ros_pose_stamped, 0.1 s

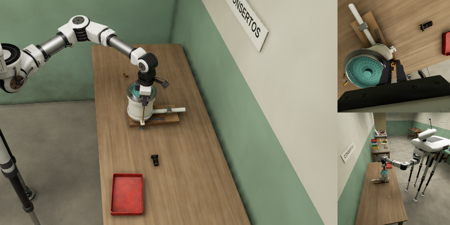R 727 -233 210, 1 1 -100, -55 -84 -1, 13. Base. Camera 182 -1041 1200, 45 52 -73, 83 -54 13
pose: {position: {x: 0.7267, y: -0.2333, z: 0.2104}, orientation: {x: -0.959, y: 0.285, z: -0.005, w: 0.005}}
gripper: {position: 0.0129}
base: {forward: 0.0000, left: 0.0000, turn_left: 0.000}

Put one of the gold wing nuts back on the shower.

pose: {position: {x: 0.7258, y: -0.2351, z: 0.2076}, orientation: {x: -0.885, y: 0.465, z: -0.002, w: 0.001}}
gripper: {position: 0.0269}
base: {forward: 0.0001, left: 0.0000, turn_left: 0.000}
